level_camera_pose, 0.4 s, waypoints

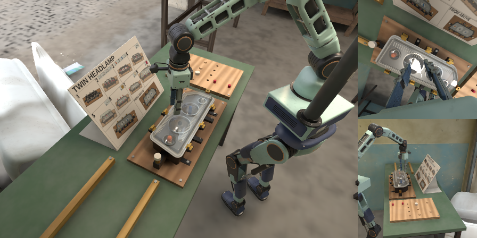R 25 612 627, -1 100 -1, -27 0 96, 43. Base. Camera 765, 5 74 67, 100 -6 0
R506653407499600499473500596043 B500500500

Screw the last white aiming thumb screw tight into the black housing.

R517656440500600500434500575043
